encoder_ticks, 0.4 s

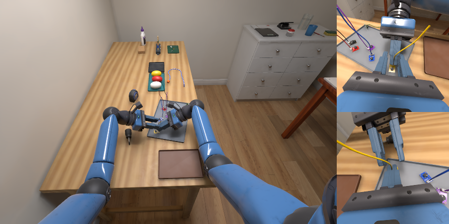R joints 4 36 59 57 -95 92, 643 -65 40, 1 84 -54, 100 0 1, 1. L joints -8 35 66 57 -85 97, 646 -50 76, 7 -86 -51, -99 0 -13, 30. Torso joints 580. Camera 110 -15 707, 69 -13 -72, -18 -98 0
2090,2456,2719,2700,963,3092,1,1960,2443,2802,2701,1076,3155,30,580

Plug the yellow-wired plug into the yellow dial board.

2090,2456,2720,2700,963,3092,0,1969,2439,2811,2704,1057,3169,30,580
